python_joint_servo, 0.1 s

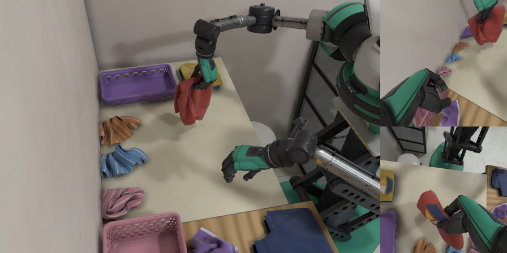R joints 90 40 -68 85 79 -106 -104, 572 -232 993, 53 -36 -77, -64 43 -64, 2, tips 16 36 126, 22 53 126, 4 54 126, -12 45 121, -28 49 110. L joints 74 67 -56 111 81 -59 7, 542 206 1004, 11 -8 -99, -81 57 -14, 20, tips 15 -30 125, 21 -64 125, 4 -65 125, -13 -65 122, -28 -67 109. Torso joints 228. Base. Camera 795 781 1772, -14 -71 -69, -98 20 0
right.servo_j([1.571, 0.691, -1.179, 1.477, 1.379, -1.852, -1.815])
right.gripper.move(0.002)
right.move_thumb(0.016, 0.036, 0.126)
right.move_index(0.022, 0.053, 0.126)
right.move_middle(0.004, 0.054, 0.126)
right.move_ring(-0.012, 0.045, 0.121)
right.move_little(-0.028, 0.049, 0.110)
left.servo_j([1.297, 1.169, -0.979, 1.939, 1.414, -1.034, 0.116])
left.gripper.move(0.020)
left.move_thumb(0.015, -0.030, 0.125)
left.move_index(0.021, -0.064, 0.125)
left.move_middle(0.004, -0.065, 0.125)
left.move_ring(-0.013, -0.065, 0.122)
left.move_little(-0.028, -0.067, 0.109)
torso.move(0.228)
base.move(0.000, 0.000, 0.000)

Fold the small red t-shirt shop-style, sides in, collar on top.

right.servo_j([1.574, 0.607, -1.192, 1.426, 1.359, -1.826, -1.897])
right.gripper.move(0.000)
right.move_thumb(0.018, 0.063, 0.116)
right.move_index(0.020, 0.038, 0.121)
right.move_middle(0.004, 0.047, 0.123)
right.move_little(-0.028, 0.049, 0.109)
left.servo_j([1.297, 1.169, -0.979, 1.938, 1.414, -1.034, 0.115])
left.move_thumb(0.015, -0.029, 0.124)
left.move_little(-0.028, -0.068, 0.109)
